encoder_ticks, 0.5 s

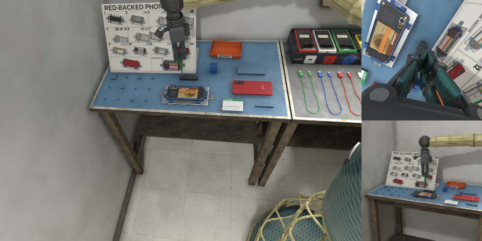R joints 93 30 86 80 93 88 0, 871 -104 956, -1 0 -100, 77 -64 -1, 6. Torso joints 636. Base. Camera 271 425 1585, 46 -37 -81, -72 -69 -9
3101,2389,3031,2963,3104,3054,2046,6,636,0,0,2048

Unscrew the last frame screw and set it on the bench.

3098,2386,3029,2958,3102,3050,2043,0,636,0,0,2048
